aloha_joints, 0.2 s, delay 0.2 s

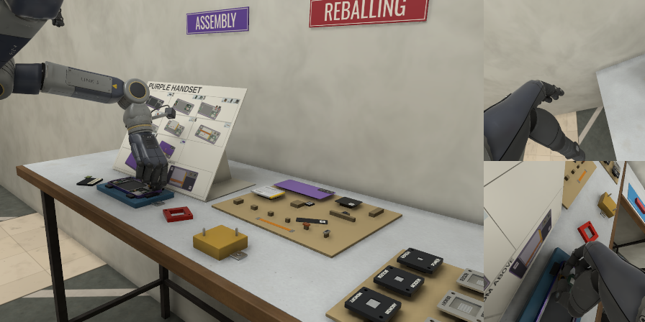R joints -76 51 113 96 -73 -77 84, 330 -211 21, 0 22 -97, -38 -90 -21, 1, tips 18 34 107, 19 55 108, 6 45 63, -11 43 56, -22 42 51. L joints 60 91 -54 101 75 -96 35, 493 279 445, 0 0 -100, -100 0 0, 96, tips 15 12 123, 21 -106 124, 4 -106 125, -13 -107 122, -28 -104 102. Torso joints 669. Base. Camera -424 -785 335, 89 38 -25, 40 -92 1
[1.056, 1.593, -0.937, 1.766, 1.305, -1.679, 0.611, 1.00, 0.015, 0.012, 0.123, 0.021, -0.106, 0.124, 0.004, -0.106, 0.125, -0.013, -0.107, 0.122, -0.028, -0.104, 0.102, -1.326, 0.883, 1.968, 1.673, -1.275, -1.349, 1.458, 0.01, 0.018, 0.034, 0.107, 0.019, 0.055, 0.108, 0.006, 0.045, 0.063, -0.011, 0.043, 0.056, -0.022, 0.042, 0.051, 0.669, 0.000, 0.000, 0.000]

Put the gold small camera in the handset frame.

[1.056, 1.592, -0.937, 1.766, 1.305, -1.679, 0.611, 1.00, 0.015, 0.012, 0.123, 0.021, -0.106, 0.124, 0.004, -0.106, 0.125, -0.013, -0.107, 0.122, -0.028, -0.104, 0.102, -1.411, 0.854, 1.950, 1.604, -1.413, -1.346, 1.656, 0.00, 0.019, 0.039, 0.104, 0.020, 0.051, 0.106, 0.006, 0.045, 0.063, -0.011, 0.043, 0.055, -0.022, 0.042, 0.051, 0.669, 0.000, 0.000, 0.000]
